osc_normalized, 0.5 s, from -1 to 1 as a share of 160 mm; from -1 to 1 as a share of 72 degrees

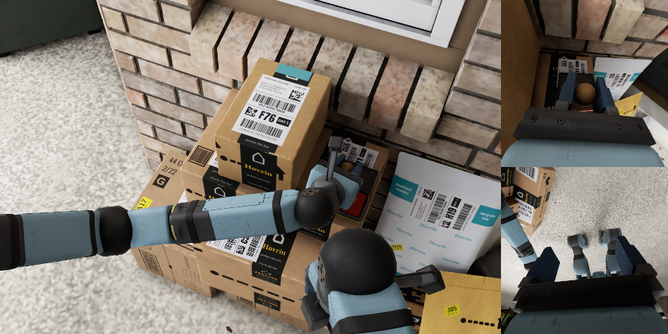R 563 19 1001, 0 0 -100, 0 -100 0, 94. L 790 370 747, 74 55 -38, 60 -80 0, 30. Camera 395 -155 1674, 18 54 -82, 94 -35 -2

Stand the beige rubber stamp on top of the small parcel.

[0.000, 0.000, 0.000, 0.000, 0.000, 0.000, -1.00, -0.045, 0.042, 0.701, 0.000, 0.000, 0.000, 0.47]
